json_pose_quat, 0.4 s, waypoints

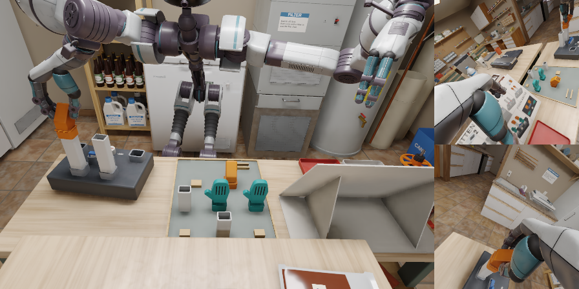R 750 -201 263, 2 0 -100, 0 -100 0, 28, tips 21 33 153, 34 81 155, 9 81 155. L 621 573 354, 1 0 -100, -91 42 0, 119, tips 22 14 152, 30 -130 154, 6 -130 154. Base. Camera 1287 248 608, -80 -7 -59, -12 99 5
{"right": {"position": [0.750, -0.201, 0.263], "rotation": [0.002, 1.000, -0.002, 0.008], "gripper": 0.028, "thumb": [0.021, 0.033, 0.153], "index": [0.034, 0.081, 0.155], "middle": [0.009, 0.081, 0.155]}, "left": {"position": [0.621, 0.573, 0.354], "rotation": [0.004, -0.540, 0.842, 0.000], "gripper": 0.119, "thumb": [0.022, 0.014, 0.152], "index": [0.030, -0.130, 0.154], "middle": [0.006, -0.130, 0.154]}, "base": [0.000, 0.000, 0.000]}

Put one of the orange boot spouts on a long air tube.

{"right": {"position": [0.750, -0.201, 0.247], "gripper": 0.013, "thumb": [0.023, 0.054, 0.147], "index": [0.032, 0.070, 0.152], "middle": [0.008, 0.071, 0.150]}}
